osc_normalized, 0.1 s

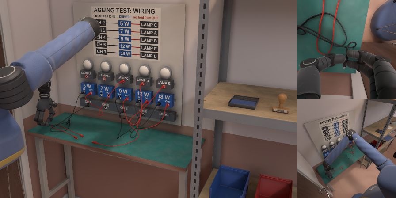R 648 183 50, 0 9 -100, -100 -2 0, 2, tips 0 -14 158, 15 10 159, -15 11 161. Base. Camera -706 -1167 817, 86 41 -32, 43 -90 0

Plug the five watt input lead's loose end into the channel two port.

[0.001, -0.008, 0.150, -0.002, 0.014, -0.084, 1.00, 0.000, 0.000, 0.000, 0.000, 0.000, 0.000, 0.000, 0.000, 0.000, 0.000, 0.000, 0.000]
